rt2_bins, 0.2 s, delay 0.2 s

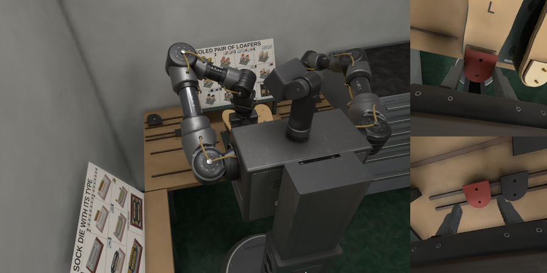R 636 -344 56, 0 0 -100, -2 -100 0, 66. L 369 64 191, 6 0 -100, -2 -100 0, 53. Base. Camera -488 326 1057, 71 -8 -70, -18 -98 -7

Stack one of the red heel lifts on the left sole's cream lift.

0 127 128 119 128 128 128 103 128 129 124 128 128 128 156 128 128 128
